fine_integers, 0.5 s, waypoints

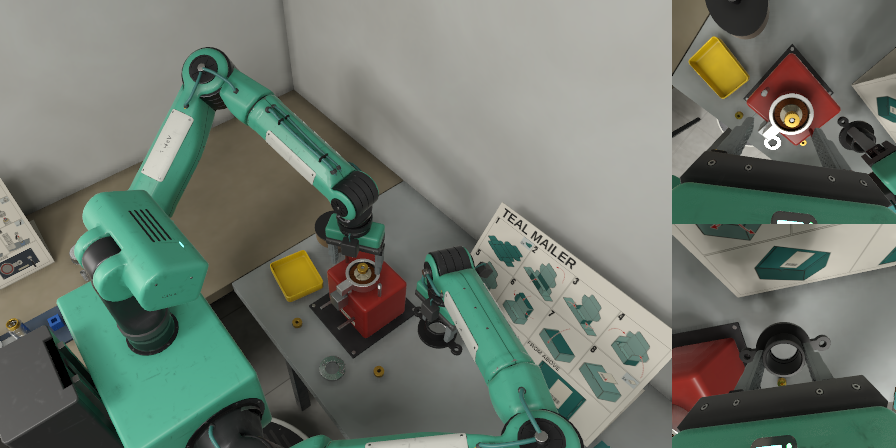R 548 -157 106, 0 0 -100, 0 -100 0, 55. L 474 28 196, 0 0 -100, 57 -82 0, 86. Base. Camera 62 -536 1142, 36 55 -76, 80 -59 -5
54782,-15673,10624,-31392,43,62,5523,47361,2811,19609,29948,9418,-25,8605,0,0,0

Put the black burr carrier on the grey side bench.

55090,-16576,3432,-31399,48,22,4537,48612,2311,17447,29971,9302,90,8605,0,-18,-2
